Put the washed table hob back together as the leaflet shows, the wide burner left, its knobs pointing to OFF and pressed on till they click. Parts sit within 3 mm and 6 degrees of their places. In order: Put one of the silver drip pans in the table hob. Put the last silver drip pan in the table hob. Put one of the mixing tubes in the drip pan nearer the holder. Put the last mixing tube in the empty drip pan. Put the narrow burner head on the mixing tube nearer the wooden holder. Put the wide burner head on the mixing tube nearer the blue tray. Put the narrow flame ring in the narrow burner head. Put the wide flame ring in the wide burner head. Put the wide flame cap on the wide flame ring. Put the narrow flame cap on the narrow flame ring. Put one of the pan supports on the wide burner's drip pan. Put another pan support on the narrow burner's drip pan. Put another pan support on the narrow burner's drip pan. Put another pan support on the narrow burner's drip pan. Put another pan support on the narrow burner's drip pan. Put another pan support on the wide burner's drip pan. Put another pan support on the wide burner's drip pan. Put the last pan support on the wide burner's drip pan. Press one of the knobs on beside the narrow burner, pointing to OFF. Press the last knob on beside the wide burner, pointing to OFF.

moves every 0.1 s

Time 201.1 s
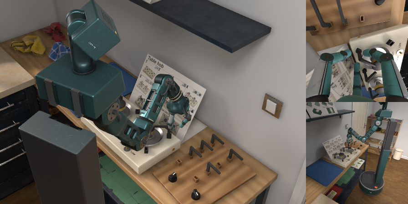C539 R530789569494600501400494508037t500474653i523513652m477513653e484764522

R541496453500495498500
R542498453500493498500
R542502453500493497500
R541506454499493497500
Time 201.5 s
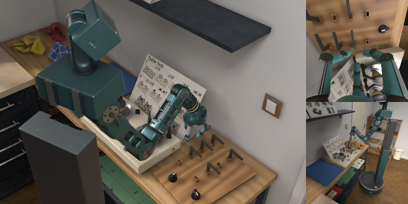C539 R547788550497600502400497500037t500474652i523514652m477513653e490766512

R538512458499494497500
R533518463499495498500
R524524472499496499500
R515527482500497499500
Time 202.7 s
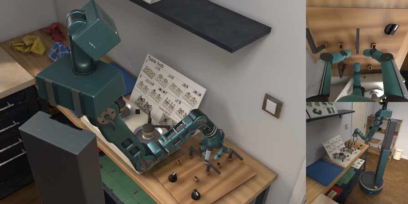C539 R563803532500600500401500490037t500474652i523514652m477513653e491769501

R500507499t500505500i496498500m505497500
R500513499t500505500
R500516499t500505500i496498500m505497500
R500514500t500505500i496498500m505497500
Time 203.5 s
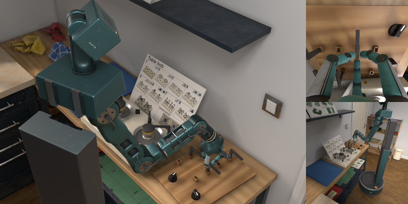C539 R563810532500600500400500491014t500486653i515509653m487507653e489770500

R500500500t500505500i496497500m501499500
Rt500505500i496497500m500500499
Rt500505500i495497500
Rt500503498i496497498m507496497
Rt500509494i488493492m515491492
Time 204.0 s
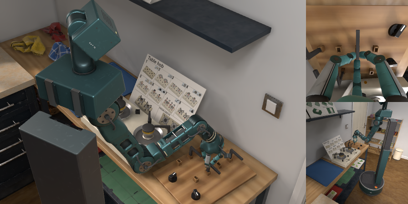C539 R563810531500600500400500491009t500490653i512507653m487507653e489770500

Rt500512492i484491489m519489489
Ri485492490m517490490
Rt500513493i484491489m517490489
Rt500514492i482490488m519489488
Rt500516491i480489486m521488486
hold
R501495499
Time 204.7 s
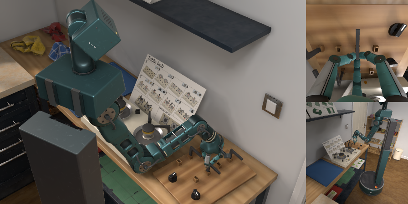C539 R563811532500600500400500491005t500491652i511506652m490506652e489770500

R501490499
R501486499
R501484499m519489487
R498483500t500513492i483490489m514492491
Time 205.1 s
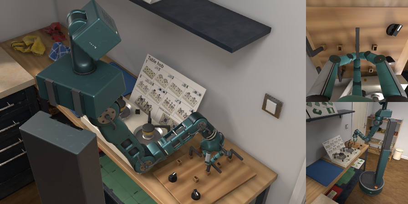C539 R564806531500600500400500491004t500491652i511506651m492504651e490769501

R497478501t500511494i486492492m511494494
R490469504499499500500t500513493i484490490m513493492
R481463507499497500500t500515492i482489488m515491490
R465465512499495500500t500516490i480488486m517490488
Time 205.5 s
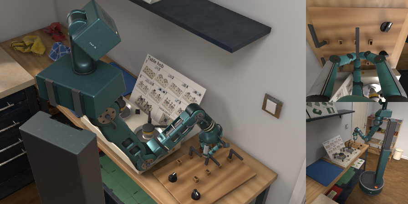C539 R560795533501600500401501489004t500491652i511506652m492504651e491769503

R451472516499492500500i480487486
R441483519499490500500t500516491i480487486
R437492521499488500500i480487486m516490489
R437498522498486500500i480487486
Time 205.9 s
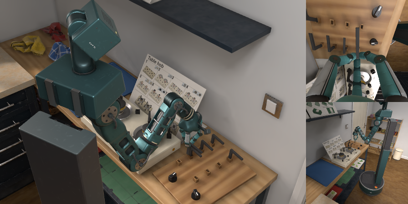C539 R537786540502600499403502476004t500491651i511506652m493504651e481772504

R439501524498485500500i481487486
R442501526499484500500i481487486
R443501528499483500500i481487486
R445501531499482500500i481486486
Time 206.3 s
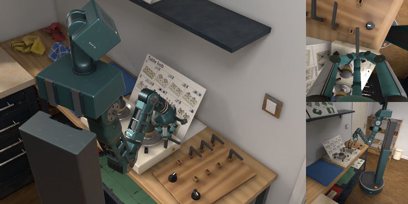C539 R513786550504600497411503455004t500491652i511506651m493504651e470774503

R446501534499482500500i481486486
R448500537500481500500i481486486
R449500539500481500500i481486486m516491490
R451501540500483500500i481486486
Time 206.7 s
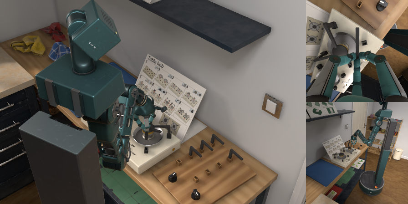C539 R492786565506600498426503433004t500491652i511506651m492504651e464774507

R453503538500484500500i481486486
R459504533500486500500i481486486
R466505527501489500500t501516490i481485486
R477508519501493500500i481485486
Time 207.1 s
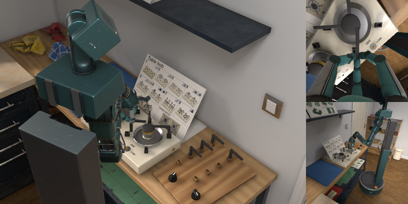C539 R475788578508600499441503420004t500491652i511506651m492504651e460772513

R487509511501496500500t501516491i481485486
R495507504t501516491i481485486
R499503501t501516491i481485486
Rt501516491i482485486m515491490
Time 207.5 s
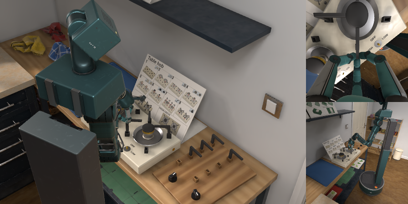C539 R471791581508600499443504418004t500491652i511506651m492504651e458772513

Rt501516491i482484486m515491490
Rt501516490i482484486m515491490
Rt501516490i482484486m515491490
Rt501516490i482484486m515491490
R500504499t501516490i482484485m515491490
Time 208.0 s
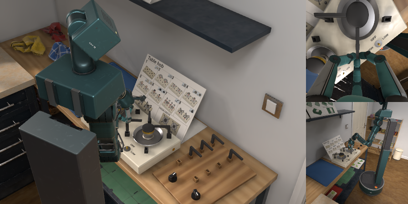C539 R471791582508600500443504418004t500491651i511506651m492504651e459772513

R499509500500500499500t501516490i482484485
R499514500t501516490i482484485
R499516500t501517490i482484485m514491490
R499514499t501517490i482484485
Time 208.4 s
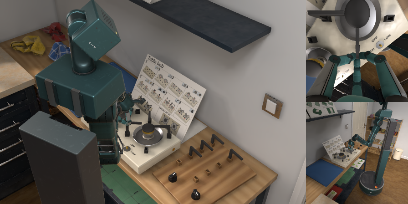C539 R471796581508600499443504418004t500491651i511506651m492504651e458773511

R500509500t501517490i482484485
R500504500t501517490i482483485m514491491
Rt501517490i482483485m514491491
Rt501517490i482483485m514491491
